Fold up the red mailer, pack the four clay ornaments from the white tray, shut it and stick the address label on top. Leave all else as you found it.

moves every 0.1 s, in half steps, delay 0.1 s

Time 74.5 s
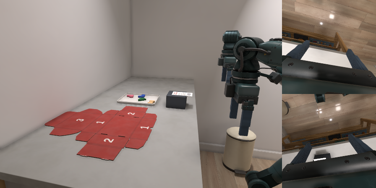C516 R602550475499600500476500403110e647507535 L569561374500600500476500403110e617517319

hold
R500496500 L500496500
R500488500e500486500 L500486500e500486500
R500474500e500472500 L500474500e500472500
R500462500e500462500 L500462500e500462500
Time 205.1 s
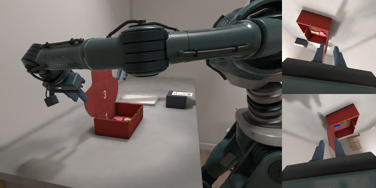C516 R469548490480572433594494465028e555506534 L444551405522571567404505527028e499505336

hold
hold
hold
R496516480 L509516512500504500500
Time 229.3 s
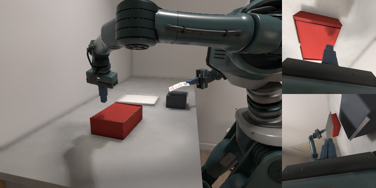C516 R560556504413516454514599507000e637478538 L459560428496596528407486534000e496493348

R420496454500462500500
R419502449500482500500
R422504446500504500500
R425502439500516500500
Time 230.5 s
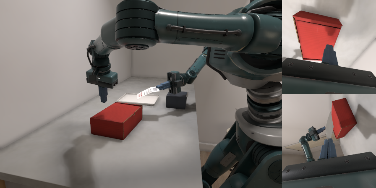C516 R516556469415517450515598508000e607514548 L459560428496596528407486534000e496493348

R432510442502520498500e381558471
R429510438502520498500e364544459
R430508436502522498500e353524447
R430508436501522496500e354510432
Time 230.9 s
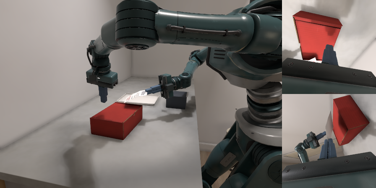C516 R501558457409518463517598507000e582525542 L459560428496596528407486534000e496493348

R430508434501520496500e361498419
R430508436500520498500e373486410
R440504444500518498500e396478413
R466502467e445486447
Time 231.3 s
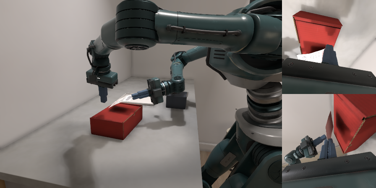C516 R485559442405520478520598504000e552525525 L459560428496596528407486534000e496494348

R492500490500504500500
hold
hold
R500522498 L505510523e497500521
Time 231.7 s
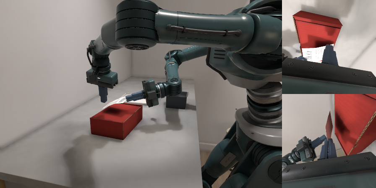C516 R481559438404521483520598503000e544524518 L459560428496596528407486534000e496494348

R502542498500498500500 L511518551e494504544
R505544497 L514522560e495506550
R507536496 L515522558
R507526496 L513532550502498500500
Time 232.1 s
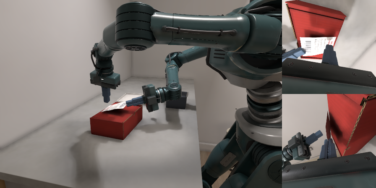C516 R481566438404520482520598504000e545527517 L461563437496596528407486534000e495494356

R506518499 L511540539
L507538521
R500502500 L504532507
L500524500
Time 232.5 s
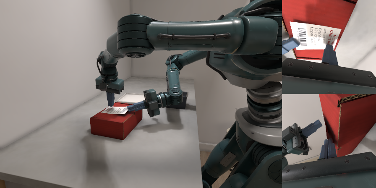C516 R483570437404521482520598504000e546530516 L464570445496596529407486533000e495499363

L500520498
hold
R500500500502500500516
R500498500
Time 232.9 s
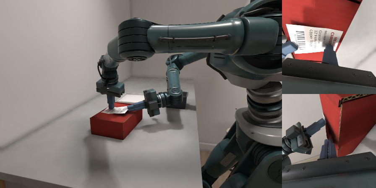C516 R482570437404520482520598503000e546530516 L464573445496595529407486533000e495501364

R502492500 L498510500
hold
R506496501
R524488507
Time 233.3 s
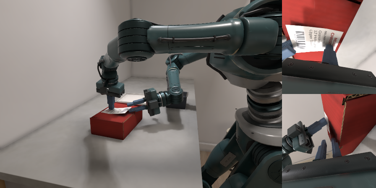C516 R483569437404521482520598504016e546530516 L464573445496596529407486533000e495501364

R544478515
R544468539
R533464564500500500540 L498508500
R525464576498500500540 L498494500
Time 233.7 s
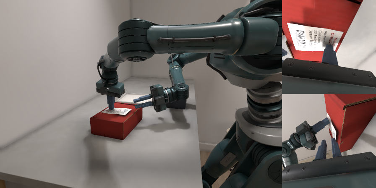C516 R491565441404521482520598504016e549527522 L464573445496596529407486533000e495501364

R522466579498500500540 L503480497
R518470580500500500533 L534476488
R516472580 L562486476e501468461
R516472580e584450553 L547506481e498482474
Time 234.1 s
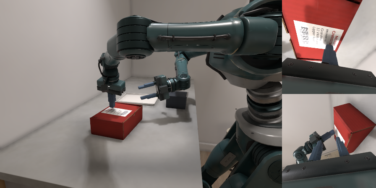C516 R496557459404521482521598504045e564518537 L467570444496596529407486533000e495499361

R513476577e581454539 L515520495
R507486548e552474521 L500526500
L500522500
L500512500
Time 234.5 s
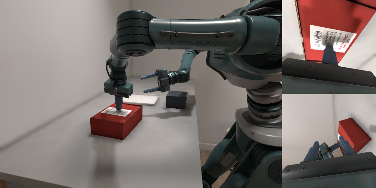C516 R499552474404521482521598504060e579509546 L473573442496596529407486533000e495498358

L500508500
L500494500
L505480497
R500500500 L536470486
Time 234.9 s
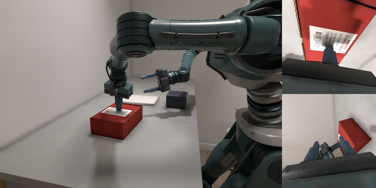C516 R499552474404521482521598504060e580509546 L473573442496596529407486533000e495498358

L562478476
L546504484
L515530495e500506500
L502534500
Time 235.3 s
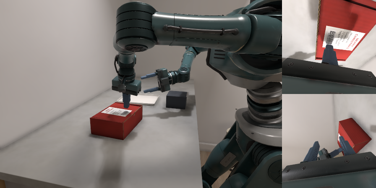C516 R499552474404521482520598504060e580509546 L481569439496596529407486533000e495495353

L500522502
L500510500
L500510500
hold
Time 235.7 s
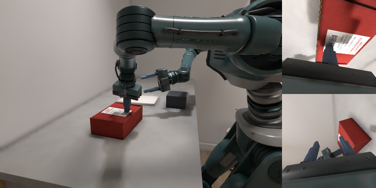C516 R499552474404521482520598504060e580509546 L482574439496595529407486533000e495496354

hold
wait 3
R496502501
hold
R498500500
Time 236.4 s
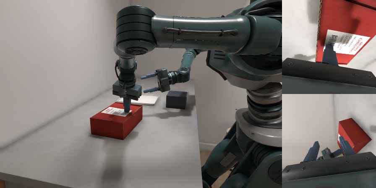C516 R498552474404521482520598504060e579509546 L482574439496596529407486533000e495496354

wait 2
L500474500
L499440494498500500540
L489428480500502500540
L481442461500500500540
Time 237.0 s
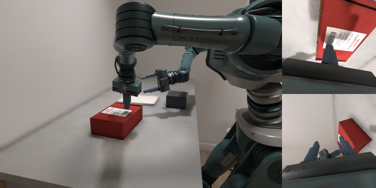C516 R498553474404521482521598504060e579509546 L482570439496596529407486533000e495493352

L471460443500500500540e512476446
L464472430500500500539
L463476424
L463476424
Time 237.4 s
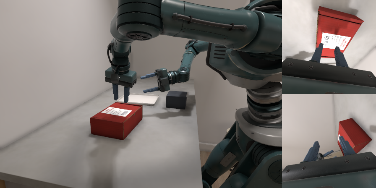C516 R498552474404521482521598504060e579509546 L476558427496596529407486533039e498488341

L463476426
L461476427e522492452
L461476427
L464478430
